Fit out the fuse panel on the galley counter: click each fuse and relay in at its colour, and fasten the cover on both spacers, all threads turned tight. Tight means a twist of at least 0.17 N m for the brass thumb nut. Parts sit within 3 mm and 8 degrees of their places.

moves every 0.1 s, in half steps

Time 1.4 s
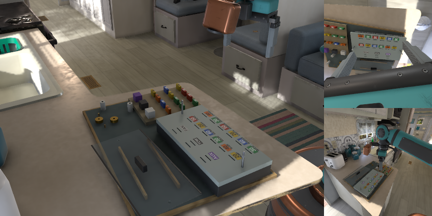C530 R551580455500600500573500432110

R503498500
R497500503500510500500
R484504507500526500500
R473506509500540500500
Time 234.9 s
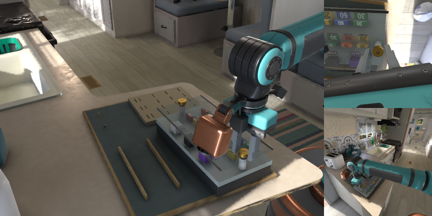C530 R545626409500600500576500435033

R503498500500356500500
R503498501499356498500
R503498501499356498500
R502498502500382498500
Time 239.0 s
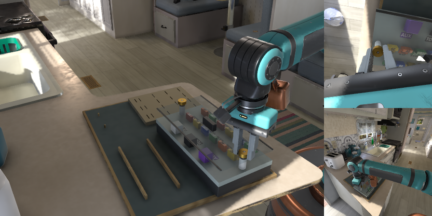C530 R545626410500600500423500563024

hold
hold
R501496502500492500500
R501496502500452500500
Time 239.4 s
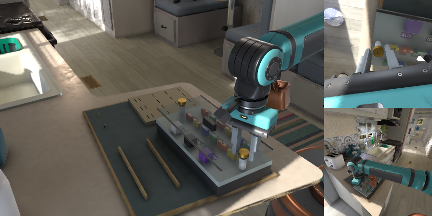C530 R545626409500600500423500563032

R501496502500408500500
R503498500500374500500
R503498501500362500500
R502498501500358500500
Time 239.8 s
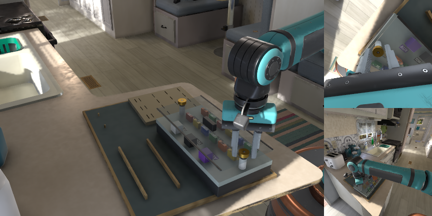C530 R545626409501600500400501507032

R502498500500356502500
R502496500500356502500
R502496501499356502500
R502496501500356500500
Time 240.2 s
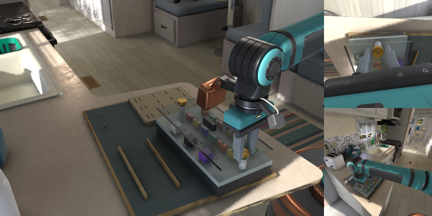C530 R545626409500600500427500431032

R501498501500356500500
R501498502500356500500
R503498501500356500500
R502498502500356500500
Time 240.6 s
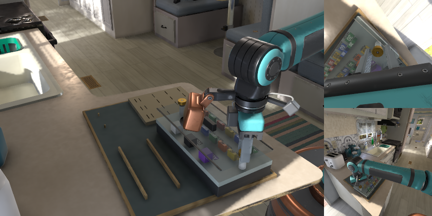C530 R545626409500600501492501400032

R502498502498356500500
R502498500498356500500
R502496501498356499500
R502496501500356500500
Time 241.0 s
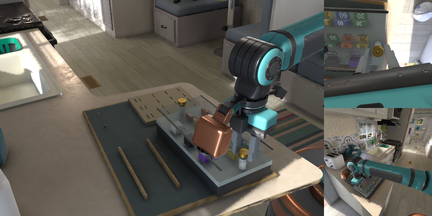C530 R545626409500600500576500435032

R501498502500364500500
R503498501500402500500
hold
hold
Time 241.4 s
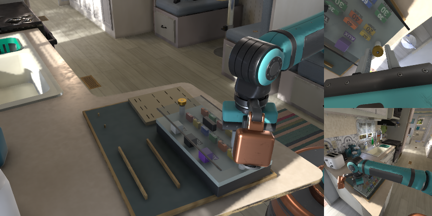C530 R545626409500600500600500492032

hold
hold
R502498502500500500468
hold
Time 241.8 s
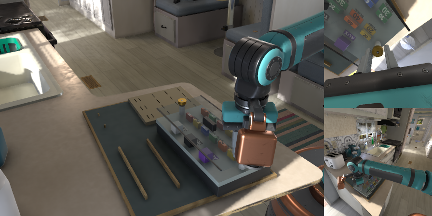C530 R545626409500600500600500493024

hold
hold
R502496502500508500500
R502496502500544500500
R502496502500586500500
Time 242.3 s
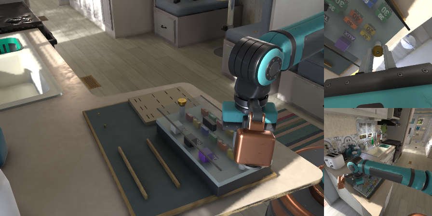C530 R545626409500600500599500487023

R502496502500616500500
R502496501500630500500
R503496501500632500500
R503496500500632500500
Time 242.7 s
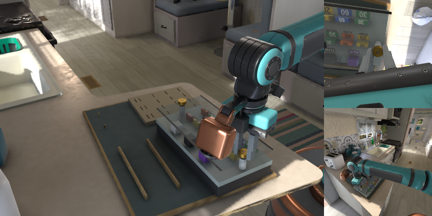C530 R545626409500600500574500433023

R503496500500620500500
R502496501500608500500
R502496501502598501500
R502498500502596500500
